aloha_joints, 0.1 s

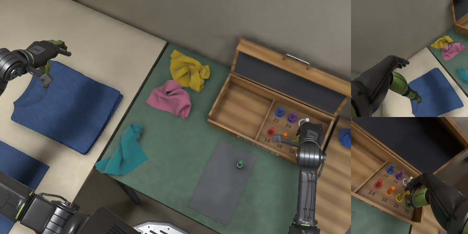R joints 55 39 -40 77 46 -69 22, 641 -292 941, 4 5 -100, 100 1 4, 2, tips 15 39 123, 25 60 126, 6 52 124, -10 43 57, -21 41 52. L joints 3 109 24 97 104 -77 15, 421 449 1226, 0 0 -100, -100 -1 0, 96, tips 15 12 123, 21 -106 124, 4 -106 125, -13 -107 122, -28 -104 102. Torso joints 432. Base. Camera 84 -174 2371, 29 19 -94, 45 -89 -4
[0.058, 1.898, 0.414, 1.696, 1.817, -1.346, 0.265, 1.00, 0.015, 0.012, 0.123, 0.021, -0.106, 0.124, 0.004, -0.106, 0.125, -0.013, -0.107, 0.122, -0.028, -0.104, 0.102, 0.968, 0.681, -0.706, 1.350, 0.802, -1.206, 0.389, 0.02, 0.015, 0.039, 0.123, 0.025, 0.060, 0.126, 0.006, 0.052, 0.124, -0.010, 0.043, 0.057, -0.021, 0.041, 0.052, 0.432, 0.000, 0.000, 0.000]

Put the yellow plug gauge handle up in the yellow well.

[0.058, 1.898, 0.414, 1.696, 1.817, -1.347, 0.265, 1.00, 0.015, 0.012, 0.123, 0.021, -0.106, 0.124, 0.004, -0.106, 0.125, -0.013, -0.107, 0.122, -0.028, -0.104, 0.102, 0.961, 0.680, -0.706, 1.347, 0.798, -1.198, 0.389, 0.00, 0.016, 0.049, 0.120, 0.022, 0.047, 0.121, 0.006, 0.053, 0.125, -0.010, 0.043, 0.057, -0.021, 0.041, 0.052, 0.432, 0.000, 0.000, 0.000]
